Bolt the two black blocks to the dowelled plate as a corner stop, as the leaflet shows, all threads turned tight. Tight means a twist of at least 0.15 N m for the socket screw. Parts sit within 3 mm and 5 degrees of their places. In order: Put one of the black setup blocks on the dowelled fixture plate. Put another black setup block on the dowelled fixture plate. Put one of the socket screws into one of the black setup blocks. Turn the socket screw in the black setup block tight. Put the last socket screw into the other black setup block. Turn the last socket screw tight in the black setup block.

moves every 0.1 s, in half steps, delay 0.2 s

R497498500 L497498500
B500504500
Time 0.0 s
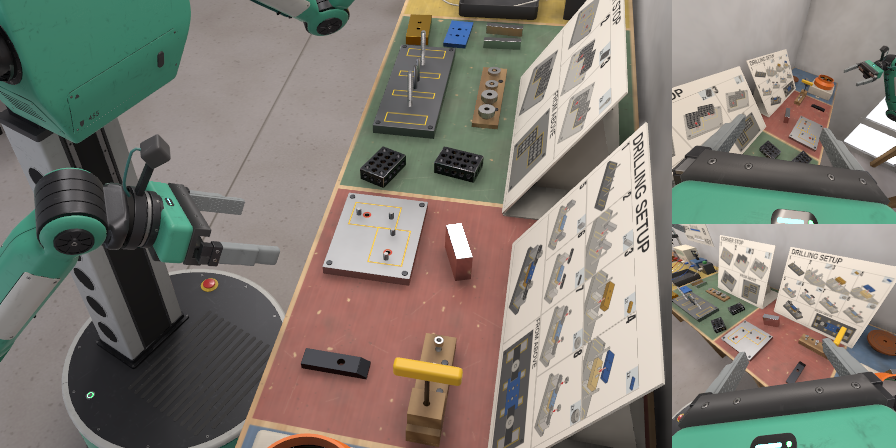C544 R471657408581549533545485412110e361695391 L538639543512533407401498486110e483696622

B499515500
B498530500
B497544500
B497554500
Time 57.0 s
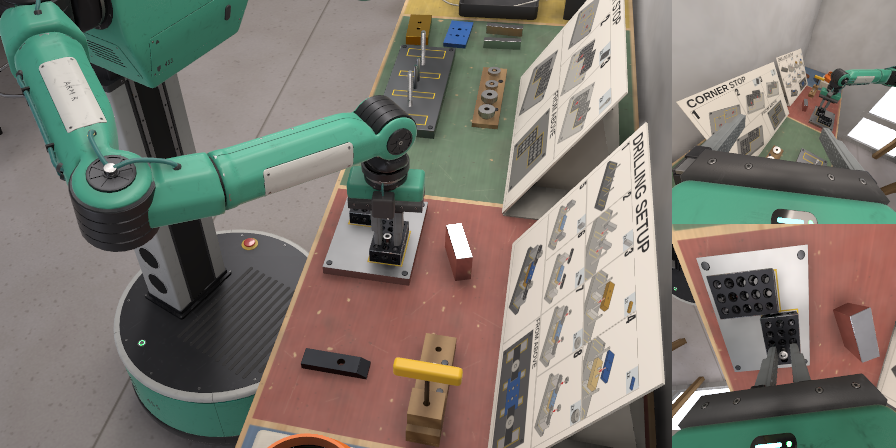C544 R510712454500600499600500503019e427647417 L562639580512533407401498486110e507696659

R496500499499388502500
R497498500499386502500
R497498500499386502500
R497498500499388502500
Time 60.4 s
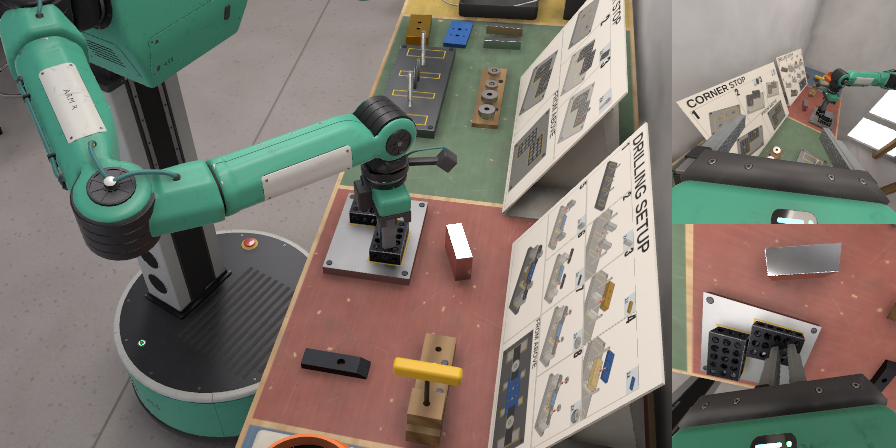C544 R510712454499600500501500400012e426654418 L562639580512533407401498486110e507695659

R501498498500614497500
R500498497500614497500
R500498497500614497500
R500498497500614497500
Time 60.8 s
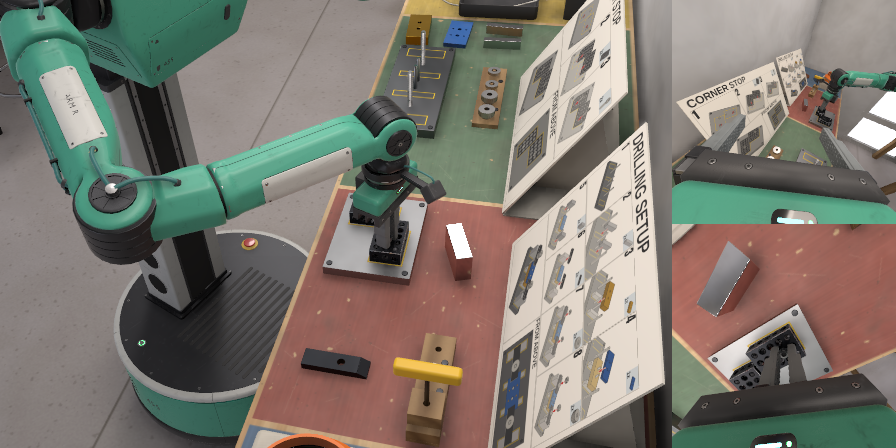C544 R510712454499600500427499432012e426657419 L562639580512533407401498486110e507695659

R500498497500614497500
R500498497500614497500
R500498497500614497500e501514506
R500498497501614496500
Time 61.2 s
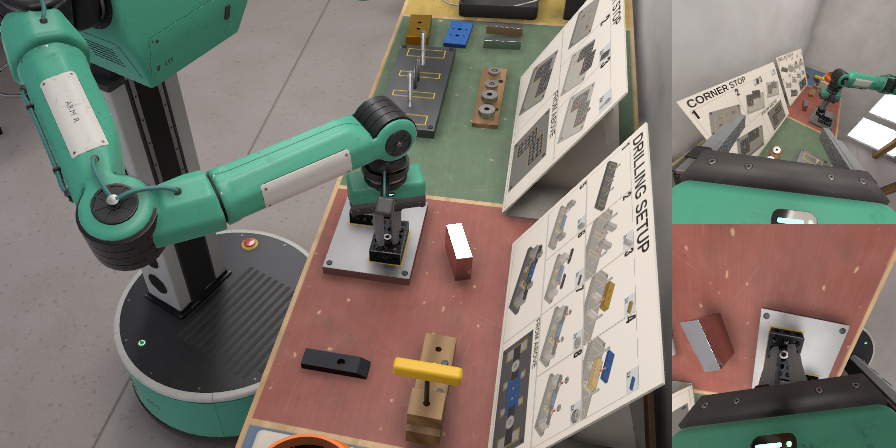C544 R510712454499600500400499509012e425662420 L562639580512533407401498486110e507695659

R500498497501606496500
R500498497501566498500
R500498497501526498500
hold
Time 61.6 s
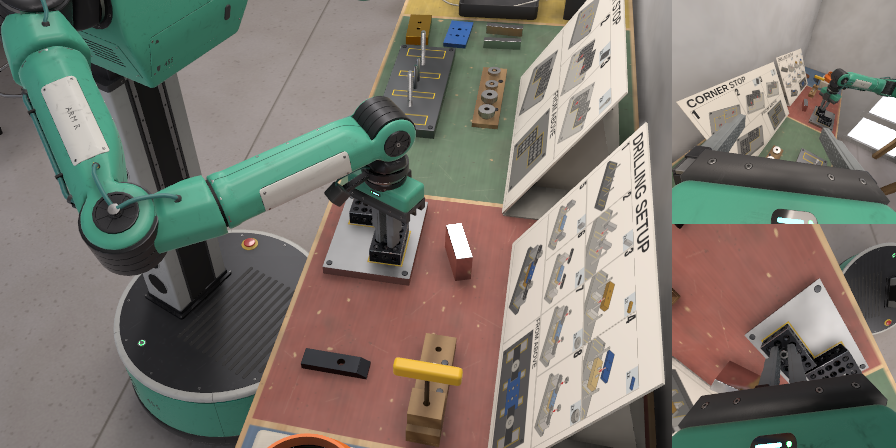C544 R510712454499600500435499576012e425665421 L562639580512533407401498486110e507695659

R500498497498500499500
hold
R500498497498498499510
R500498497498498499507
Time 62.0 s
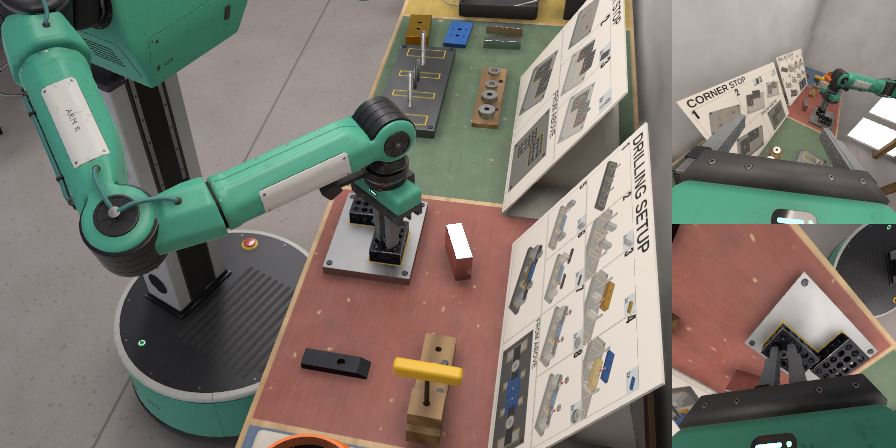C544 R510712454500600501439499579012e425665421 L562639580512533407401498486110e507695659

hold
hold
R496498499500492500500
R496498499500454500500
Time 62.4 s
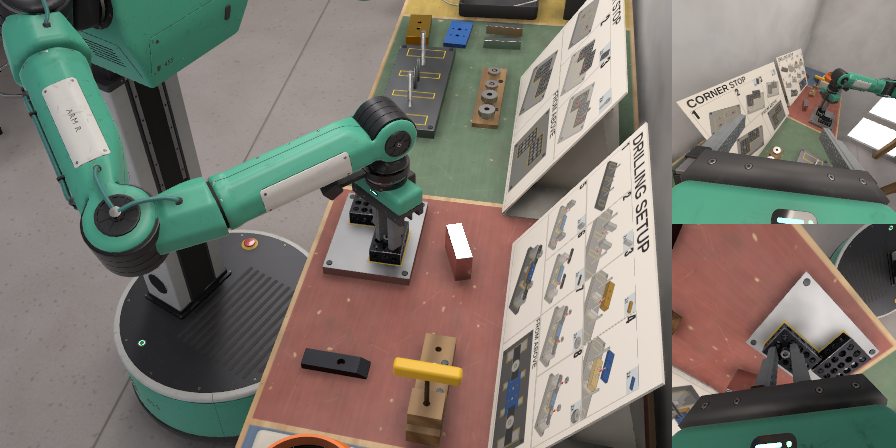C544 R510712454500600500439500579019e425665421 L562639580512534407401498486110e507695659

R497498500500412500500
R497498500499390502500
R497498500499386502500
R498498499499386502500
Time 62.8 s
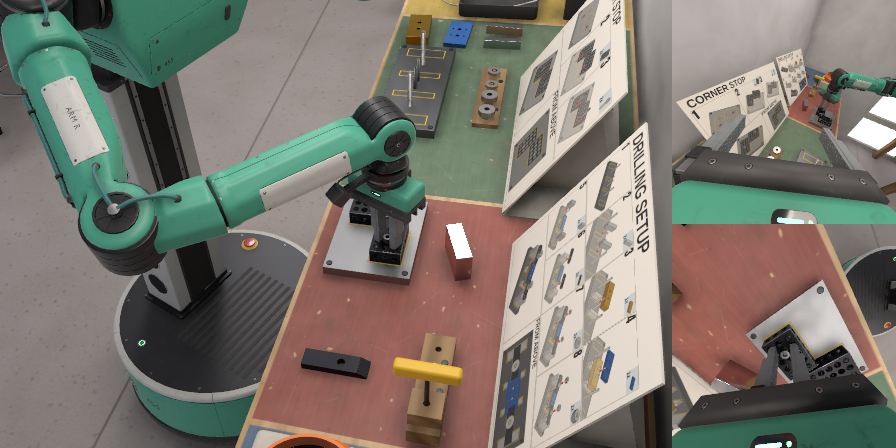C544 R510712454500600500411500546019e425662420 L562639580512533407401498486110e507696659

R497500498500388500500
R496498499500388500500
R497498500499386502500
R497498500497386500500
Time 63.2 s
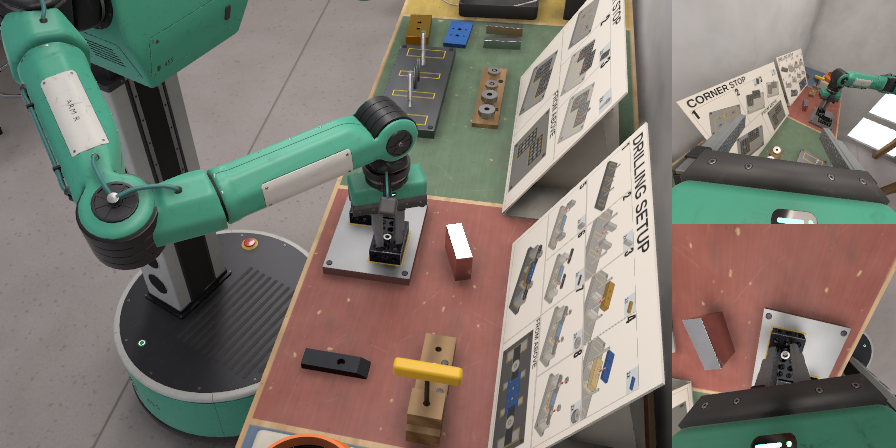C544 R510712453500600500406500465019e425658419 L562639580512533407401498486110e507696659

R497498500499388502500
R497498500499388502500
R497498500500386500500
R496498499500386500500
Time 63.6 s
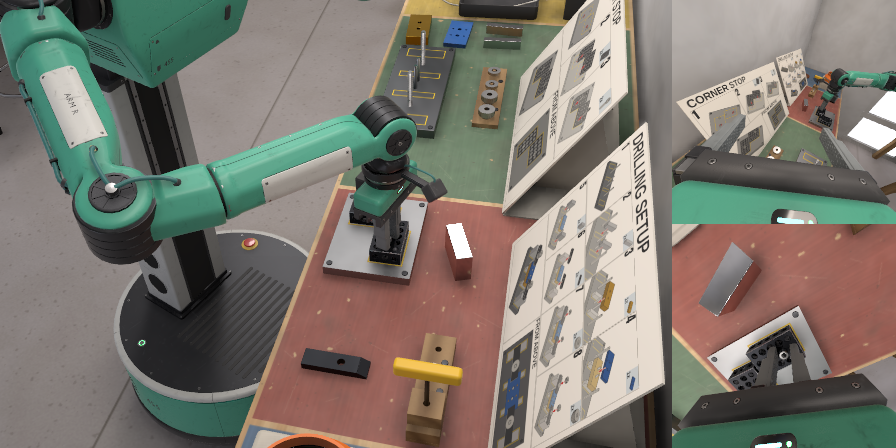C544 R510712454499600500463499407019e426654418 L562639580512533407401498486110e507696659

R497498500499386502500
R497498500499386502500
R497498500499388502500
R498498499499388502500
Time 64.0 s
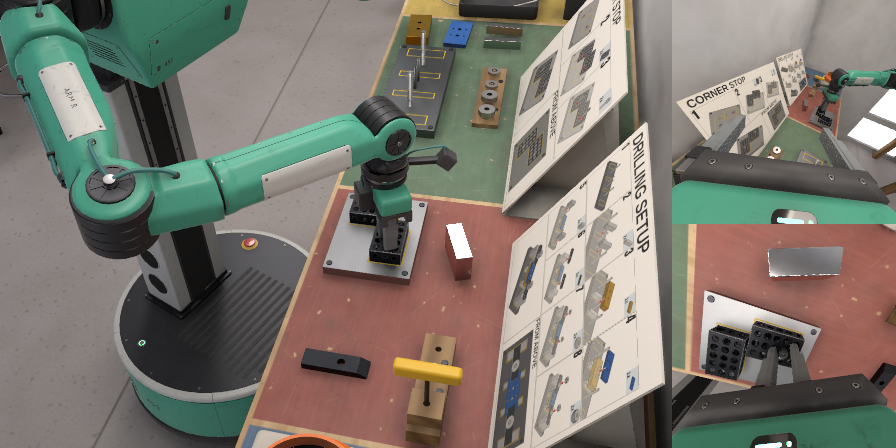C544 R510712454500600499544500410019e426650417 L562639580512533407401498486110e507696659

R498498499499386502500
R497498500499386502500
R497500500499388502500
R497498500499388502500
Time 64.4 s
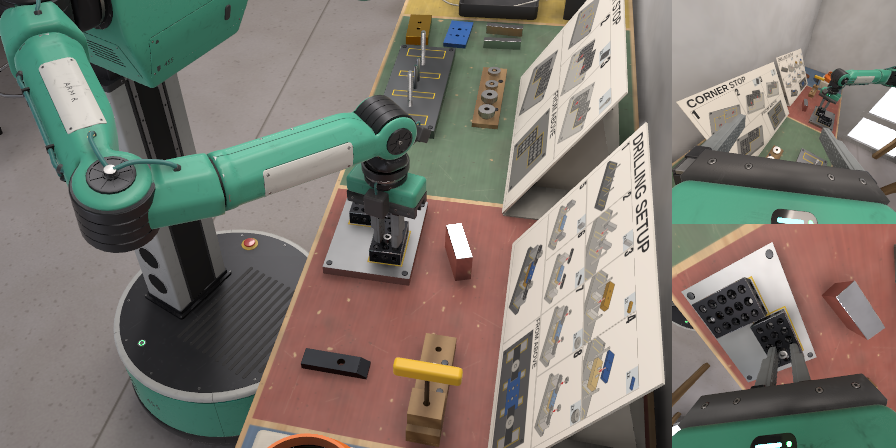C544 R510712454500600499596500472019e427647417 L562639580512533407401498486110e507696659

R496498499500386503500
R496498499500386503500
R498498499500386500500
R498498499500388500500
